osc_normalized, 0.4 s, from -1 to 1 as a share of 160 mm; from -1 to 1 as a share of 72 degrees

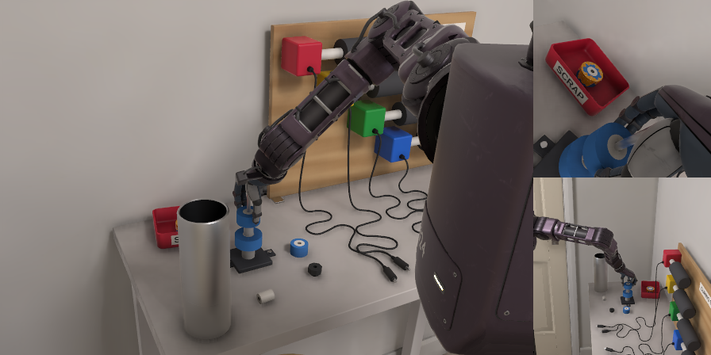R 318 -523 115, 0 0 -100, 53 -85 0, 40, tips 13 12 105, 20 65 105, 5 64 105, -9 36 47, -18 35 43. Base. Camera 255 379 642, 3 -89 -45, -100 -4 2

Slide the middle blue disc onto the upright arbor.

[0.002, 0.000, 0.007, 0.000, 0.000, 0.000, -0.05, -0.006, -0.131, 0.020, 0.005, 0.069, 0.011, 0.001, 0.075, 0.020, 0.000, 0.000, 0.000, 0.000, 0.000, 0.000, 0.000, 0.000, 0.000]
